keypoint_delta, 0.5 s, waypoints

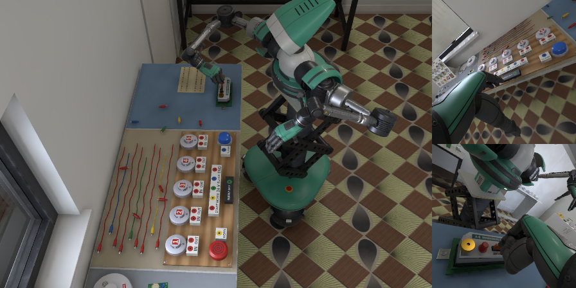R -30 1478 1655, 34 94 -7, 82 -33 -47, 0, tips 21 44 80, 17 49 125, 6 44 74, -10 40 66, -22 39 60. L 220 1318 1099, 0 100 0, 98 0 20, 96, tips 15 12 123, 21 -106 124, 4 -106 125, -13 -107 122, -28 -104 102. Base. Camera 1563, -3 77 64, 100 4 0

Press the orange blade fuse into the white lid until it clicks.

R502503499499500500499500500t500501499i500500500m500500500r500500500l501500500 L501500500500500500500499500 B500500500
